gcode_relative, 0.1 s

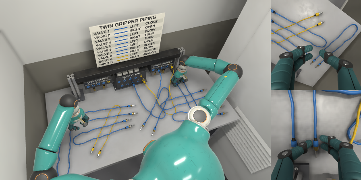R 365 -547 20, -1 1 -100, 37 93 1, 18, tips 0 -17 145, 12 17 146, -12 19 146. L 503 174 201, 0 0 -100, -1 100 0, 15, tips 0 17 146, 12 -16 146, -12 -15 147. Base. Camera 18 294 1128, 39 -43 -82, -72 -69 2

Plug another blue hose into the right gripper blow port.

T1 G91 G1 X0.0 Y0.0 Z-2.3 A0.0 B0.0 C0.0 S19.8
T1 M100 (thumb) 0.0 -0.5 -1.4
T1 M100 (index) 0.0 0.1 -1.1
